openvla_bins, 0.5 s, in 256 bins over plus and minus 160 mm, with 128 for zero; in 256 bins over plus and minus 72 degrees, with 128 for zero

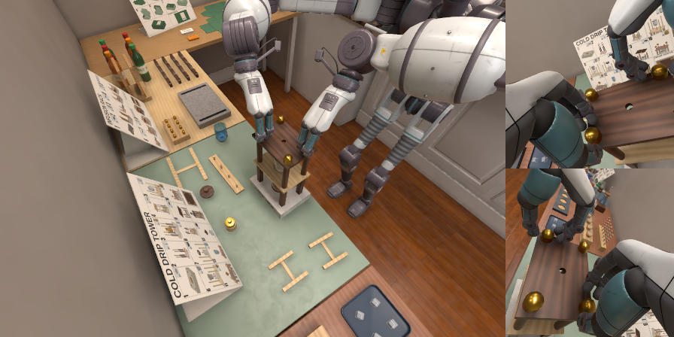R 23 -122 731, 2 57 82, 23 79 -56, 32, tips 22 32 153, 33 85 154, 9 84 155. L 171 -75 695, 3 57 82, 60 -67 44, 32, tips 22 -32 153, 33 -84 155, 9 -84 154. Base. Camera 861, -4 -58 -82

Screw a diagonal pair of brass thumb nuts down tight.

128 128 129 125 73 49 59 128 130 129 128 126 129 128 124 128 128 129 129 125 73 50 59 128 126 128 128 132 128 128 131 128 128 128 128
